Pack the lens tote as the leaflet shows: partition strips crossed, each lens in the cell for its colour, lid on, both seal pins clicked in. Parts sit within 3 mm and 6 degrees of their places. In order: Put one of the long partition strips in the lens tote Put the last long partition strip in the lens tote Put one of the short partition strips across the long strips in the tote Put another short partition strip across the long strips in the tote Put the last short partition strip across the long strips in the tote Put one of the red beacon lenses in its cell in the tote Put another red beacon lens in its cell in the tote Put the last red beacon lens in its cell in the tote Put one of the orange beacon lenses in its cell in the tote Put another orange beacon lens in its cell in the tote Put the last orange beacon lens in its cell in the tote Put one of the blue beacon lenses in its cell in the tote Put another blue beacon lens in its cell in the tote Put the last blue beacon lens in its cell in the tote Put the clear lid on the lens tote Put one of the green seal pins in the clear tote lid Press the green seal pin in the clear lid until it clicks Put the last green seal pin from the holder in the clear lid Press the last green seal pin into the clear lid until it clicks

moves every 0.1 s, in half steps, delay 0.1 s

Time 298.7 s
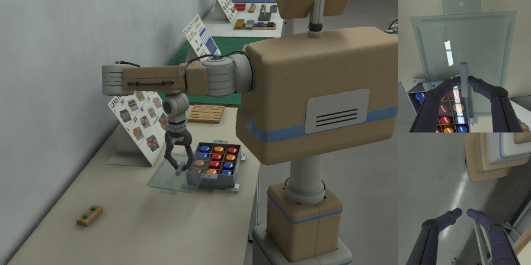C528 R628709634500600500401500487009t500487646i500512646e673610640 L476704584501600499403501525007t500512645i500488646e438613559

L578500588501494498500e563488614
L573500585501494498500e565490597
L570500582
L562500568501496498500
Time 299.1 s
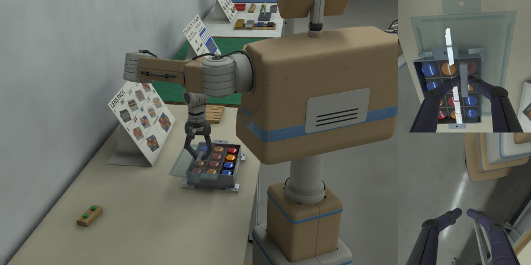C528 R628709634500600500401500487009t500487646i500512646e673610640 L491706602502600499402503521007t500512645i500488646e451612580

L550500555501496498500
L536498539
L525498526
L511498513
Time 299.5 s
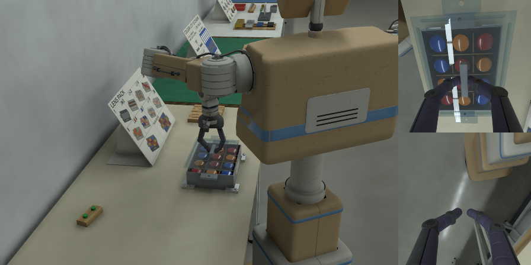C528 R628709634500600500401500487009t500487646i500512646e673610640 L501706613503600499402503519007t500512645i500488646e460613588

L504498505
hold
L499496497
hold
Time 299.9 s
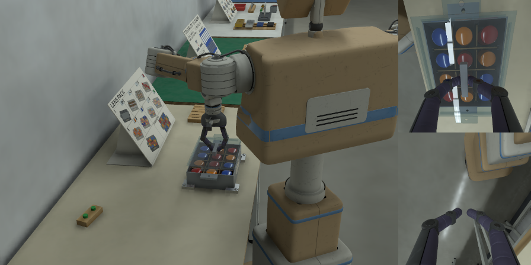C528 R628709634500600500401500487009t500487646i500512646e673610640 L502706614503600499402503519007t500512645i500488646e460613588

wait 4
L497496496
hold
hold
hold
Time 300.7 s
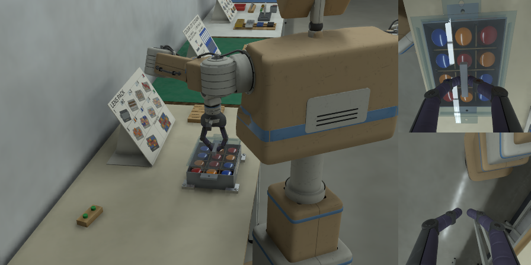C528 R628709634500600500401500487009t500487646i500512646e673610640 L502706614503600499402503519007t500512645i500488646e460613588

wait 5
L497512496501498498500
L497524496
L497526496
L499518497
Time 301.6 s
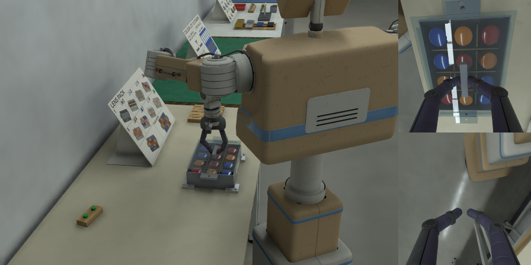C528 R628709634500600500401500487009t500487646i500512646e673610640 L501710614504600500402504518007t500512645i500488646e460616588

L499514497t500475487i500539473
L499510497
hold
hold
